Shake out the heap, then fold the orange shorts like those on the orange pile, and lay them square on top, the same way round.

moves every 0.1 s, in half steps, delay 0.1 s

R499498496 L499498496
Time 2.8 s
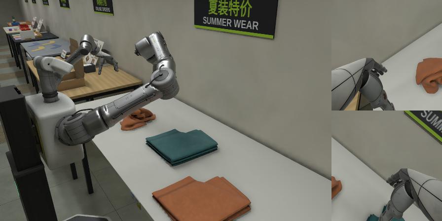C524 R484623618500600500580500559104t509490633i525612635m507613635r489613631e490595523 L392629703500600500420500441104t509510633i525388635m507387635r489387631e302633685

R499498498
R496500499503500505500
R494504500510500511500
R491508502514502518500e510516486
R485510502518504525500e511518480
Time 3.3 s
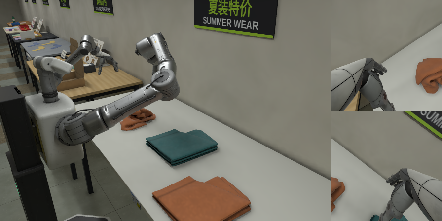C524 R483623619495600504580502559104t509490633i525612635m507613635r489613631e491596522 L392629703500600500420500441104t509510633i525388635m507387635r489387631e302633685

R480508505525506533500e516528477
R476504506530508543500e519534468
R473498508534510552500e520540462
R472488505536514561500e520544455
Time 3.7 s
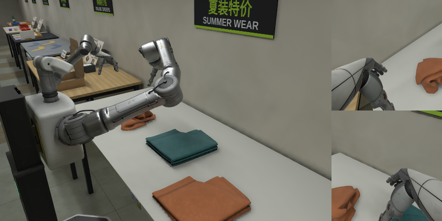C524 R477625622466590526581515556104t509490633i525612635m506613635r489613631e495603514 L392629703500600500420500441104t509510633i525388635m507387635r489387631e302633685

R475474500540520570500e520548447
R481458495544524579500e519556441
R493442488546528588500e517560434
R511428480545532598500e512560427
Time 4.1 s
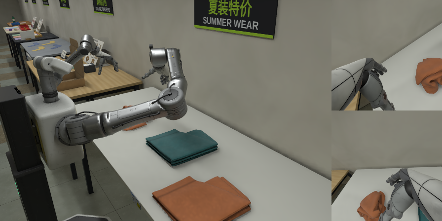C524 R471617624436556553576539552104t509490633i525612635m506613635r489613631e497610505 L392629702500600500420500441104t509510633i525388635m507387635r489387631e302633685

R537414470545536608500e508560421
R565404457545540617500e502560418
R598406440545542623500e496558412
R629414422547544630500e488552410
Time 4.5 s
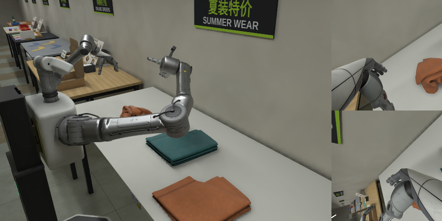C524 R481596618440482578545572552104t509490633i525612635m506613635r489613631e499621489 L392629703500600500420500441104t509510633i525388635m507387635r489387631e302633685

R661430403548546636500e482552407
R685456382549550640500e476546407
R700490361553552641500e466536407
R702526341556556636500e463526410
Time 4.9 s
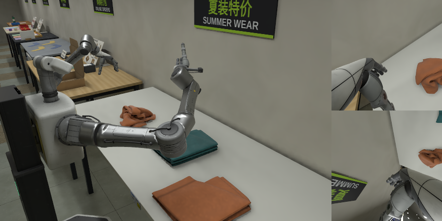C524 R519581597517430570491569572104t509490633i525612635m506613635r489613631e495629468 L392629702500600500420500441104t509510633i525388635m507387635r489387631e302633685

R697552319555564625500
R676548295551574598500e456494421 L498498500
R657536282537576573500e456480431
R631528286522568559500e459468444
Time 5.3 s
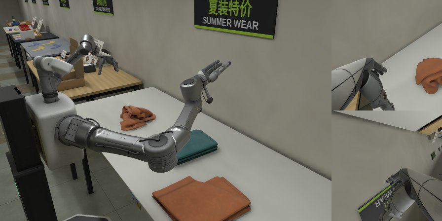C524 R566592550592462513496523597104t509490633i525612635m506613635r489613631e483629445 L392629702500600500420500441104t509510633i525388635m507387635r489387631e302633685

R606526294517560556500e462468453
R587520297521556555500e469464467
R573500287537560559500e473460477
R553480276557564560500e479458486
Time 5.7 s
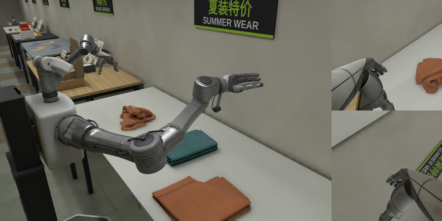C524 R587597504595503470529511595104t509490633i525612635m506613635r489613631e475621436 L392629702500600500420500441104t509510633i525388635m507387635r489387631e302633685

R522474285569562561500
R491482310573556560500
R464488342573548556500
R445492377571538553500
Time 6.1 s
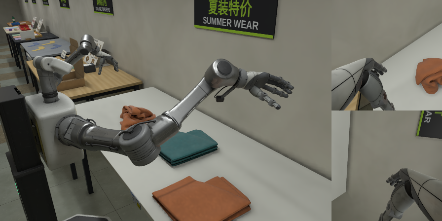C524 R588596467570554453561489578104t509490633i525612635m506613635r489613631e471613434 L392629702500600500420500441104t509510633i525388635m507387635r489387631e302633685

R431492406572526551500
R425492431568518548500
R431506454562518549500
R464538480543518548500
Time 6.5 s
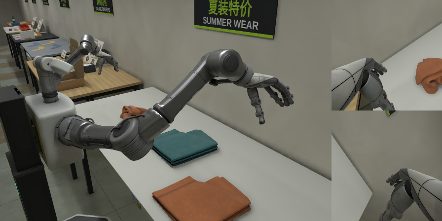C524 R573597450536591481579480558104t509490633i525612635m506613635r489613631e466607432 L392629702500600500420500441104t509510633i525388635m507387635r489387631e302633685

R495564505520518544500
R511570521507518539500
R508558527502516533500e558528556
R499544527501514529500e550524554
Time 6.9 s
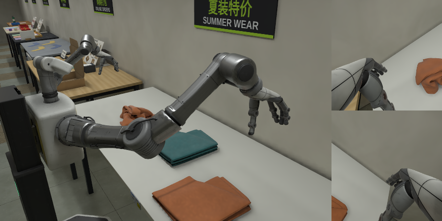C524 R570610451506600494590498544104t509490633i525612635m506613635r489613631e474610439 L393629702500600500420500441104t509510633i525388635m507387635r489387631e303633685

R495534528500512525500e542516548
R496526526497508520500e533510541
R495520519498506516500e525508533
R496512516499504512500e516504527
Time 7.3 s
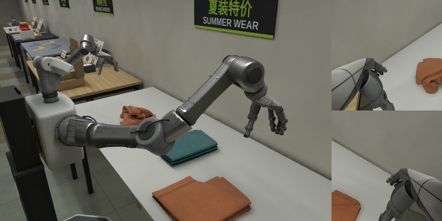C524 R569618457487599494592515537104t509490633i525612635m506613635r489613631e483615449 L393629702500600500420500441104t509510633i525388635m507387635r489387631e302633685

R496504507499502506500e512502518
R497500503
hold
R496498499500500500500
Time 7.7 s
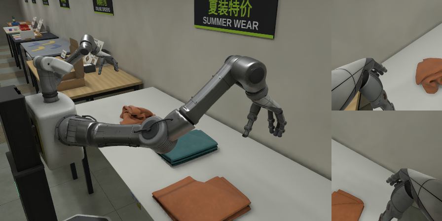C524 R569619458484598494592517536104t509490633i525612635m506613635r489613631e485615451 L392629702500600500420500441104t509510633i525388635m507387635r489387631e302633685

hold
R492500498
R466510487
R437516474e433508409
R424518468e398468391
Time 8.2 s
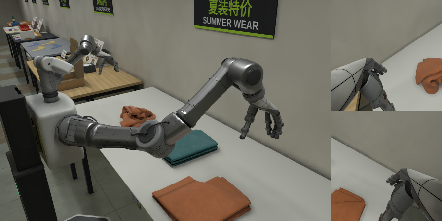C524 R565621457484598493592517536104t509490633i525612635m506613635r489613631e482616446 L393629703500600500419499441104t509510633i525388635m507387635r489387631e302633685

R423514472e375408408
R424514481e360352450
R422516482502500500500e368352485
R418518475
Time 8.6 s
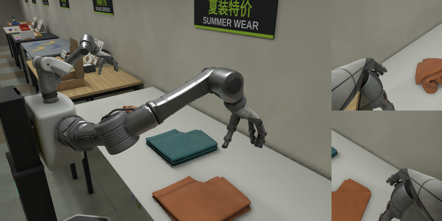C524 R548625451484598492591518537104t509490633i525612635m506613635r489613631e450591428 L392629702500600500420500441104t509510633i525388635m507387635r489387631e302633685

R417520469
R418522465
R420522465502502500500
R438516476
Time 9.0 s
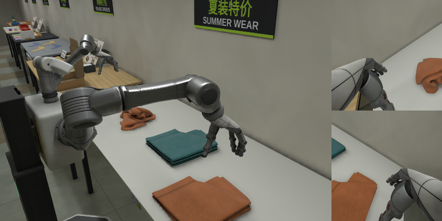C524 R533630445484598493592517536104t509490633i525612635m506613635r489613631e434580428 L392629702500600500420500441104t509510633i525388635m507387635r489387631e302633685

R469506490
hold
hold
hold
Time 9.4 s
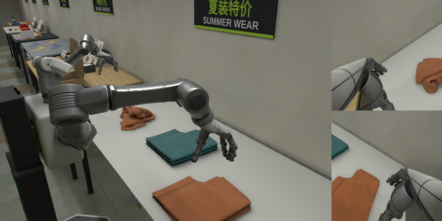C524 R527631443484598493592517536104t509490633i525612635m506613635r489613631e426577427 L392629703500600500420500441104t509510633i525388635m507387635r489387631e303633685

R497498497
hold
R498492500e502492500 L498492500e502494500
R498482500e502482500 L498482500e502484500
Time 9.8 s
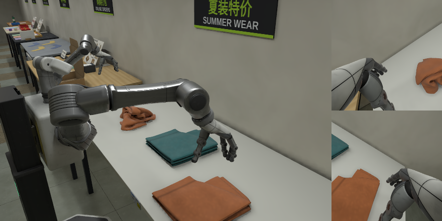C524 R527631443484598493592518536104t509490633i525612635m506613635r489613631e426576427 L392628702500600500420500441104t509510633i525388635m507387635r489387631e303633685

R498470500e502470500 L498470500e502472500
R498460500e502462500 L497462497e502464500
R498450500e502456500 L499452498e502454500
R499444498e502456500 L498444500e504448501
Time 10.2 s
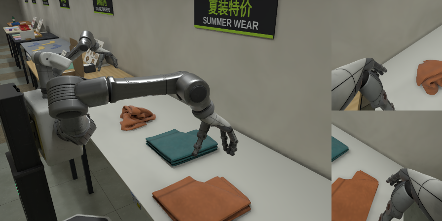C524 R527624443484598493592518536104t509490633i525612635m506613635r489613631e426571427 L392622702500600500420500441104t509510633i525388635m507387635r489387631e303628685

R499446498e502458500 L498446500e504450501
R498452500e502458500 L498452500e504456501
R498456500e502458500 L498456500e502460500
R498456500e502458500 L496456499e502460500
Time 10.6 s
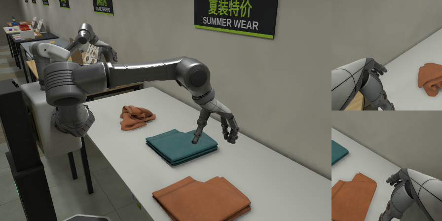C524 R527613443484598493592518536104t509490633i525612635m506613635r489613631e426562427 L393611702500600500420500441104t509510633i525388635m507387635r489387631e303617685

R496458499e502458500 L496458499e500460500
R496458499e502458500 L498458500e502458500
R499458498e502460500 L498460500e502460500
R499458498e502460500 L498458500e502460500
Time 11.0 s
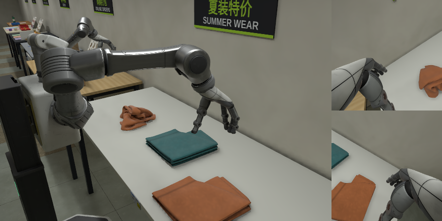C524 R527603443484598493592518536104t509490633i525612635m506613635r489613631e426550427 L392601702500600500420500441104t509510633i525388635m507387635r489387631e303606685

R498458500e502460500 L499456498e502460500
R498458500e502460500 L497458497e502460500
R498460500e502460499 L496460499e500462500
R496456499e502458499 L498456500e502458500
